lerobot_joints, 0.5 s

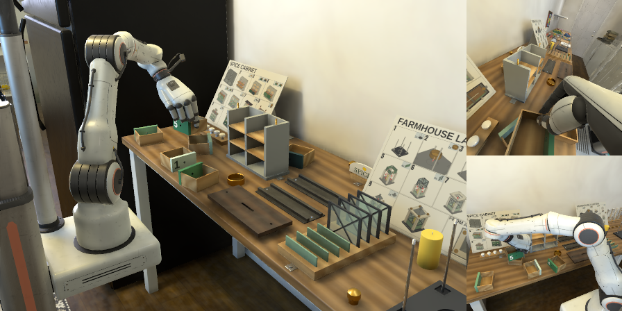R joints -51 24 83 -73 115 114, 525 322 130, 31 0 -95, -2 -100 -1, 0, tips 21 56 176, 24 74 179, 9 64 89, -14 60 80, -31 59 72. Torso joints 363. Base. Camera -219 -1158 694, 48 78 -39, 85 -53 -2
{"j1.pos": -51.1, "j2.pos": 24.1, "j3.pos": 83.4, "j4.pos": -72.7, "j5.pos": 115.4, "j6.pos": 114.2, "grip.pos": 0, "thumb_x.pos": 20.7, "thumb_y.pos": 56.5, "thumb_z.pos": 176.4, "index_x.pos": 23.9, "index_y.pos": 74.4, "index_z.pos": 178.5, "middle_x.pos": 9.0, "middle_y.pos": 64.0, "middle_z.pos": 88.8, "ring_x.pos": -13.9, "ring_y.pos": 60.2, "ring_z.pos": 79.6, "little_x.pos": -31.0, "little_y.pos": 59.3, "little_z.pos": 72.4, "t1.pos": 363.0, "forward.pos": 0.0, "left.pos": 0.0, "turn_left.pos": 0.0}

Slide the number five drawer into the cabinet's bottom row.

{"j1.pos": -41.3, "j2.pos": 13.4, "j3.pos": 99.1, "j4.pos": -69.8, "j5.pos": 106.3, "j6.pos": 115.1, "grip.pos": 0, "thumb_x.pos": 27.1, "thumb_y.pos": 92.5, "thumb_z.pos": 159.9, "index_x.pos": 30.2, "index_y.pos": 38.5, "index_z.pos": 160.6, "middle_x.pos": 9.0, "middle_y.pos": 63.3, "middle_z.pos": 89.1, "ring_x.pos": -14.5, "ring_y.pos": 60.8, "ring_z.pos": 78.8, "little_x.pos": -30.3, "little_y.pos": 59.0, "little_z.pos": 72.9, "t1.pos": 363.0, "forward.pos": -0.1, "left.pos": 0.0, "turn_left.pos": 0.0}
